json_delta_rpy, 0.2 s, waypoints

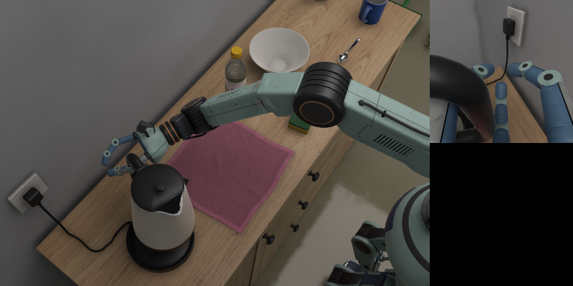R 686 401 194, 38 91 -15, 77 -40 -50, 23, tips 0 -19 147, 16 9 147, -18 10 147. Camera 155 654 1192, 32 -40 -86, -80 -60 -2

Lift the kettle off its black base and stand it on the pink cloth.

{"arm": {"position": {"x": -5.2, "y": -49.9, "z": -0.4}, "rotation": {"roll": -0.2, "pitch": 3.2, "yaw": -4.9}, "thumb": {"thumb_x": 0.0, "thumb_y": 2.1, "thumb_z": -0.3}, "index": {"index_x": 0.3, "index_y": 0.2, "index_z": 0.1}, "middle": {"middle_x": -4.6, "middle_y": -11.7, "middle_z": -1.7}}}
